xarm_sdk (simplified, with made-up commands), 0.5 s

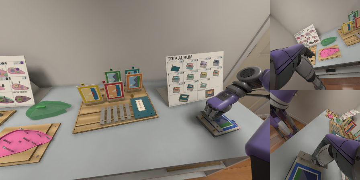R 225 -489 65, -13 5 -99, 34 94 0, 0, tips 14 37 124, 17 55 126, 6 44 63, -10 43 56. L 290 380 362, 0 0 -100, -100 0 0, 96, tips 15 12 123, 21 -106 124, 4 -106 125, -13 -107 122. Base. Head -29 39. Camera 177 -42 450, 68 -38 -63, -49 -87 0
right.set_servo_cartesian([225.3, -489.5, 64.7, -180.0, -8.2, 160.1])
right.set_gripper_position(0)
right.move_thumb(14.1, 36.5, 124.4)
right.move_index(16.6, 55.2, 125.8)
right.move_middle(6.3, 44.4, 63.1)
right.move_ring(-10.2, 42.8, 56.3)
left.set_servo_cartesian([290.0, 379.7, 361.8, -179.9, 0.2, -90.0])
left.set_gripper_position(850)
left.move_thumb(15.0, 12.0, 123.1)
left.move_index(21.1, -105.6, 124.2)
left.move_middle(4.0, -106.2, 125.3)
left.move_ring(-12.6, -106.9, 121.5)
base.move(0.0, 0.0, 0.0)
head.move(-29.3, 38.7)

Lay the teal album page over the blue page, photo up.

right.set_servo_cartesian([225.2, -489.5, 64.8, -180.0, -8.2, 160.1])
right.set_gripper_position(122)
right.move_thumb(15.0, 26.4, 124.4)
right.move_index(15.3, 66.8, 125.6)
right.move_middle(6.4, 43.2, 73.8)
right.move_ring(-10.2, 40.5, 65.9)
base.move(0.0, 0.1, 0.0)
